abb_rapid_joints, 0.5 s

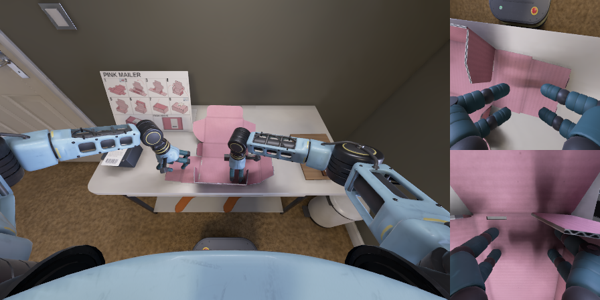R joints 63 22 -91 87 65 -78 -110, 441 -49 16, 0 0 -100, -100 4 0, 79, tips 18 -45 131, 19 50 131, -19 43 131, -19 -46 131. L joints 84 54 -111 104 88 -58 -34, 437 202 59, -1 -18 -98, -13 97 -18, 36, tips 19 26 111, 19 -26 111, -19 -26 110, -19 26 111. Torso joints 697. Base. Head 0 55. Camera 122 1 636, 57 0 -82, 0 -100 0
T_ROB_R: MoveAbsJ [62.5,22.0,-90.9,86.7,64.7,-77.5,-110.0], vmax, fine, tool0;
T_ROB_R: g_MoveTo 78.8;
T_ROB_R: Set_thumb [18.5,-44.9,131.0];
T_ROB_R: Set_index [18.6,50.1,131.0];
T_ROB_R: Set_middle [-18.6,43.1,130.6];
T_ROB_R: Set_ring [-18.6,-45.7,131.1];
T_ROB_L: MoveAbsJ [83.7,54.0,-110.9,103.6,87.6,-58.3,-33.6], vmax, fine, tool0;
T_ROB_L: g_MoveTo 36.0;
T_ROB_L: Set_thumb [18.7,26.2,110.5];
T_ROB_L: Set_index [18.6,-26.0,110.8];
T_ROB_L: Set_middle [-18.6,-26.2,110.5];
T_ROB_L: Set_ring [-18.6,26.2,110.7];
Set_torso [697.1];
Set_base [0.0,0.0,0.0];
Set_head [0.0,55.1];

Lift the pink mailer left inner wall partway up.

T_ROB_R: MoveAbsJ [61.9,21.6,-91.3,85.3,64.6,-76.8,-110.4], vmax, fine, tool0;
T_ROB_R: g_MoveTo 80.7;
T_ROB_R: Set_thumb [18.5,-47.7,131.2];
T_ROB_R: Set_index [18.6,48.9,131.3];
T_ROB_R: Set_middle [-18.6,48.1,130.9];
T_ROB_R: Set_ring [-18.6,-48.4,131.1];
T_ROB_L: MoveAbsJ [76.6,53.6,-112.2,93.3,85.9,-52.5,-52.1], vmax, fine, tool0;
T_ROB_L: g_MoveTo 36.4;
T_ROB_L: Set_thumb [18.7,26.5,111.1];
T_ROB_L: Set_index [18.6,-26.4,111.1];
T_ROB_L: Set_middle [-18.6,-26.8,110.8];
T_ROB_L: Set_ring [-18.6,26.5,110.8];
Set_base [0.0,-0.1,0.0];
Set_head [-0.2,55.0];
